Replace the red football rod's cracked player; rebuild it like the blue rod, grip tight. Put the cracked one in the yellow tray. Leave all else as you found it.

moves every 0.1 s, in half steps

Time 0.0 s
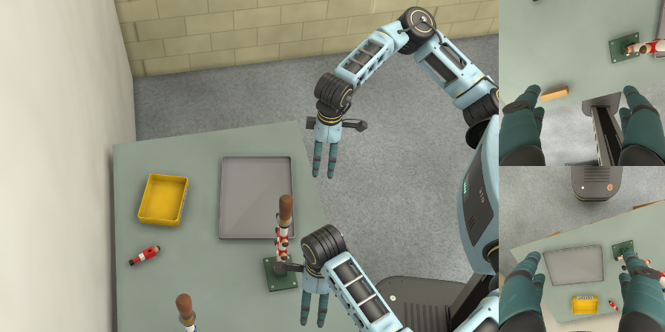C554 R542782466500600500489500401112t519434631i519566631m481566631r481434631e596729521 L532799377500600500511500599112t519566631i519434631m481434631r481566631e578755318

R502498501 L502498501
R502494501 L502494501
R502482501e498484499 L502480501e499482502
R502464499e498466499 L502462499e499464502
R502446499e498450499 L502446499e499450502
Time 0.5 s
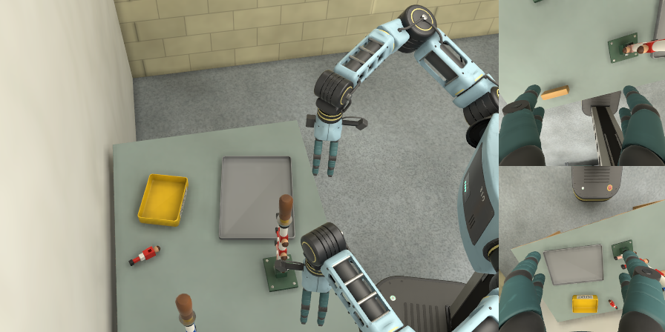C554 R542779466500600500489500401112t519434631i519566631m481566631r481434631e596727521 L531797378500600500511500599112t519566631i519434631m481434631r481566631e578753318

R504434499e499442496 L502434499e499442502
R504436501e499444496 L502436501e497444503
R502442501e499446498 L502442501e497446503
R502448501e498448499 L502448501e499448502
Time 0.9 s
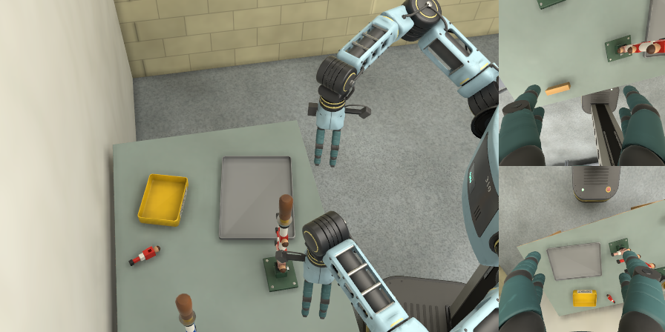C554 R542769466500600500489500401112t519434631i519566631m481566631r481434631e596717521 L532786378500600500511500599112t519566631i519434631m481434631r481566631e578743318

R501452502e498448499 L502452499e498448501
R502462499e496456499 L502462499e500456500
hold
hold
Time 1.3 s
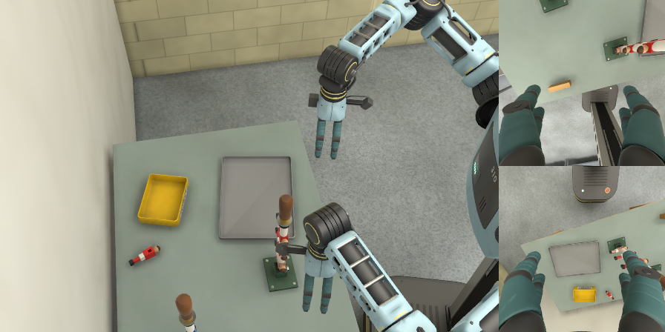C554 R542762466500600500488500401112t519434631i519566631m481566631r481434631e596710521 L531779377500600500511500599112t519566631i519434631m481434631r481566631e578736318

R502498501 L502498501
hold
hold
hold
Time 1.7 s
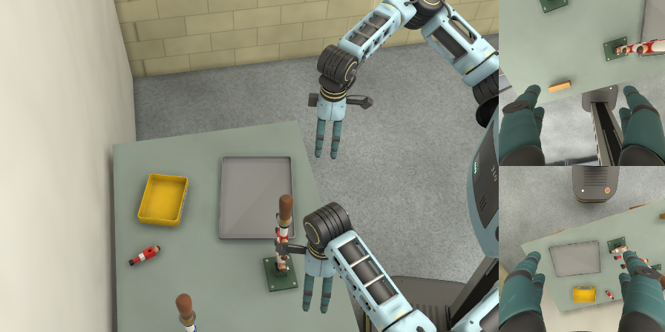C554 R542762466500600500488500401112t519434631i519566631m481566631r481434631e596710521 L531780378500600500511500599112t519566631i519434631m481434631r481566631e578735318

R504502507500494500500t500508500i500492500m500492500r500508500 L508490519500516500500t500492500i500508500m500508500r500492500
R505508515500486500500t500512500i500488500m500488500r500512500 L512484540500532500500t500488500i500512500m500512500r500488500
R506518527500474500500t500511500i500489500m500489500r500511500 L520472571500546500500t500489500i500512500m500512500r500488500
R510526539500466500500t500511499i500489499m500490499r500510499 L526464597500550500500t500489500i500511500m500511500r500489500
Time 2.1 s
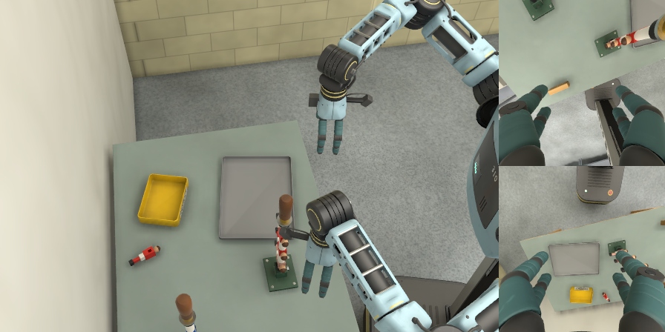C554 R542764469500600500498500400092t519446631i519555632m481555632r481445632e596711523 L533777385500600500529500596093t519554631i519445631m481445631r481555631e575735321

R510530547500458500500t500511500i500489500m500489500r500511500 L531458616500550500500t500489500i500511500m500511500r500489500
R511532551500454500500t500511500i500489500m500489500r500511500 L533454628501550502500t500489500i500511500m500511500r500489500
R511532551500454500500t500512500i500488500m500488500r500512500 L534452630501550502500t500489500i500511500m500511500r500489500
R511532549500452500500t500512500i500489500m500489500r500511500 L536452629500550500500t500489500i500511500m500511500r500489500
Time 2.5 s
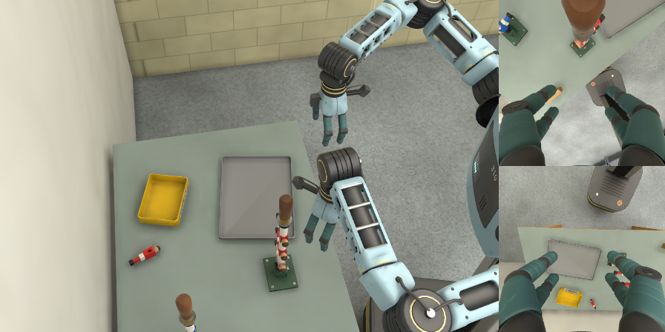C554 R544770477500600500524500403065t519460631i519542631m481542631r481458631e600715528 L538769406500600499556501583067t519540631i519458631m481458631r481542631e567731335

R511532549500454500500t500512500i500489500m500489500r500511500 L536452629502548499500t500489500i500511500m500511500r500489500e470464606
R511532549501452502500t500505500i500489500m500489500r500511500 L535452627502548499500t500488500i500511500m500511500r500489500e481448608
R511534549501454502500t500505500i500495500m500495500r500505500 L535452627502548499500t500495500i500512500m500512500r500488500e490448612
R513534548500452500500i500495500m500495500r500505500 L535452627501550502500t500494500i500505500m500505500r500495500e498456618
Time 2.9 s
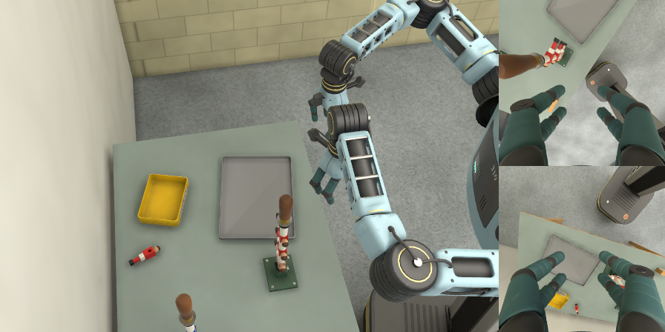C554 R545775485500600500547500412047t519468631i519532631m481532631r481468631e604719534 L543762425500600499575500566045t519529631i519469632m481469632r481531632e563724354

R513532548502452499500t500505499i500495499m500495499r500505499 L534454624502550501500i500505500m500505500r500495500
R510532547502452499500t500510498i500484497m500484497r500516497 L532456618502550501500t500492499i500509498m500509498r500491498
R510532547502454499500t500499500i500499500m500499500r500501500 L526464597502550499500t500498499i500502499m500502499r500498499
R510532547500454500500t500497500 L520472571502554501500t500501500r500499500e520470573
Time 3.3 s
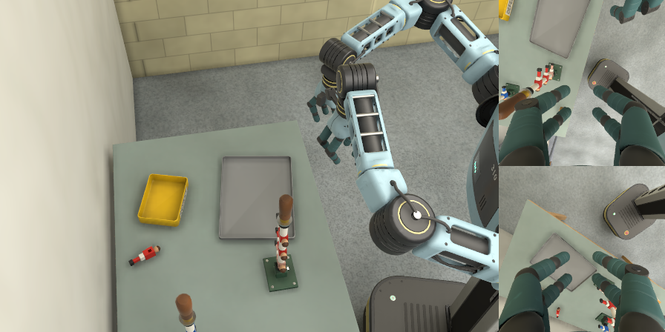C554 R547781495500600500572500431034t519474630i519524630m481524630r481476630e609723538 L549754448500600499592500538032t519524631i519476631m481476631r481524631e565718374

R512532546500454500500t500495501m500506501 L512484540502574501500i500498500m500498500e515478541
R512532545501452502500 L507492517502598501500
R510532545501452502500 L502496501500616500500
R510534547501452502500 L501498496500622500500
